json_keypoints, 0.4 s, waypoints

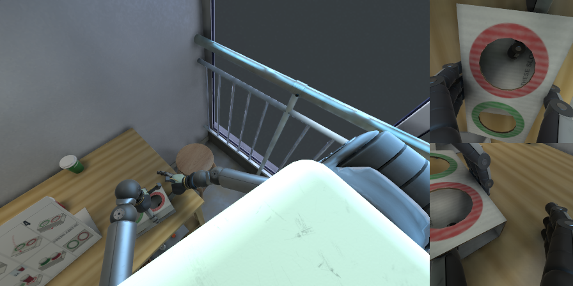R 504 1 27, 49 70 -52, 86 -49 15, 126, tips 0 -76 145, 23 74 147, 0 74 147, -23 74 147. L 453 86 43, 6 0 -100, -100 -8 -6, 112, tips 0 72 146, 23 -57 147, 0 -58 147, -23 -59 147. Base. Camera 110 -41 841, 48 -32 -82, -55 -83 0
{"right": {"points": [445.4, -82.5, 90.0, 441.9, 37.0, 16.2, 567.1, -35.1, 38.3], "thumb": [0.0, -76.4, 144.6], "index": [23.0, 73.7, 146.7], "middle": [0.0, 73.7, 146.7], "ring": [-23.0, 73.7, 146.7]}, "left": {"points": [445.1, 85.9, 163.1, 386.7, 81.1, 39.2, 518.5, 91.3, 47.5], "thumb": [0.0, 72.2, 145.6], "index": [23.0, -57.0, 147.4], "middle": [0.0, -58.0, 147.4], "ring": [-23.0, -59.2, 147.2]}, "base": [0.0, 0.0, 0.000]}

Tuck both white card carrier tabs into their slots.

{"right": {"points": [436.5, -88.0, 66.3, 445.2, 30.7, -4.1, 559.6, -38.7, 27.1], "thumb": [0.0, -67.0, 148.4], "index": [23.0, 73.6, 146.8], "middle": [0.0, 73.6, 146.8], "ring": [-23.0, 73.6, 146.8]}, "left": {"points": [442.3, 85.2, 158.5, 398.4, 82.1, 32.4, 514.6, 90.0, 46.3], "thumb": [0.0, 56.2, 150.6], "index": [23.0, -45.6, 148.2], "middle": [0.0, -41.1, 148.8], "ring": [-23.0, -42.3, 148.5]}, "base": [0.0, -0.2, 0.000]}
